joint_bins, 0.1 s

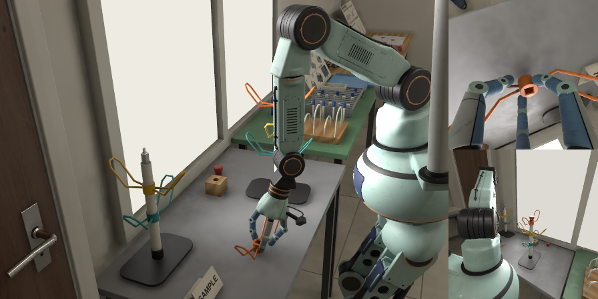R joints -32 48 126 13 -17 -11, 357 234 42, 26 14 -95, 83 47 30, 37, tips 0 -27 147, 24 13 147, -24 12 147. Torso joints 305. Base. Camera 249 1286 830, 18 -89 -43, -98 -18 -4

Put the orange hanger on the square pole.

128 124 129 130 130 126 65 128 129 128 128 128 128 128 128 128 128 128 128 128
